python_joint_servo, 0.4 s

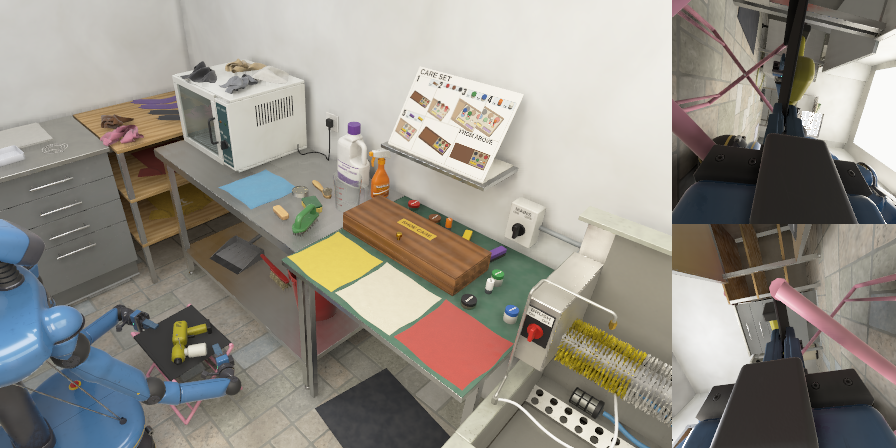R joints 17 24 46 90 -90 -20, 594 -143 319, 29 96 0, 0 0 -100, 7. L joints 26 1 79 89 -97 -11, 464 159 320, 32 -95 0, 0 0 100, 7. Torso joints 114. Base. Camera -65 -1548 1949, 59 59 -56, 71 -71 0
right.servo_j([0.304, 0.426, 0.798, 1.570, -1.575, -0.347])
right.gripper.move(0.007)
left.servo_j([0.460, 0.015, 1.370, 1.547, -1.700, -0.190])
left.gripper.move(0.007)
torso.move(0.114)
base.move(0.000, 0.000, 0.000)

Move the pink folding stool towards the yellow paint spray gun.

right.servo_j([0.303, 0.421, 0.817, 1.569, -1.577, -0.330])
right.gripper.move(0.000)
left.servo_j([0.460, 0.011, 1.385, 1.549, -1.697, -0.179])
left.gripper.move(0.000)
torso.move(0.108)
